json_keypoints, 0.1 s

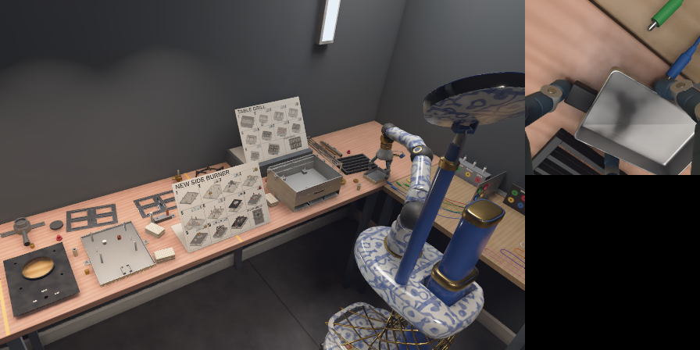R 535 -397 23, -10 -6 -99, -11 99 -4, 97, tips 0 -56 147, 49 28 147, -51 28 147. Base. Camera -580 1236 1202, 66 -49 -57, -55 -83 8
{"arm": {"points": [546.3, -390.1, 142.0, 541.5, -455.0, 25.4, 528.2, -338.6, 20.1], "thumb": [0.0, -55.6, 146.9], "index": [49.0, 27.7, 146.6], "middle": [-50.6, 28.2, 146.6]}, "base": [0.0, 0.0, 0.000]}

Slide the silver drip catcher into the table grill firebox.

{"arm": {"points": [545.3, -388.9, 165.6, 539.7, -446.4, 48.6, 528.1, -344.8, 44.0], "thumb": [0.0, -47.9, 146.8], "index": [37.0, 21.8, 146.4], "middle": [-39.4, 22.6, 146.6]}, "base": [0.0, 0.1, 0.000]}
